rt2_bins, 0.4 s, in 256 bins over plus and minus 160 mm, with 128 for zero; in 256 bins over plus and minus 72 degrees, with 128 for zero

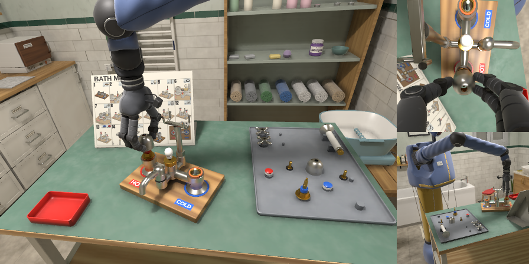R 851 81 153, 1 0 -100, -59 81 -1, 41, tips 0 -32 176, 15 31 178, -15 32 177. Base. Camera 227 146 552, 78 -31 -54, -40 -91 -6

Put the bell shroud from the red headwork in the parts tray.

0 126 121 184 128 128 128 211 128 128 128 128 128 128 128 128 128 128 128 128
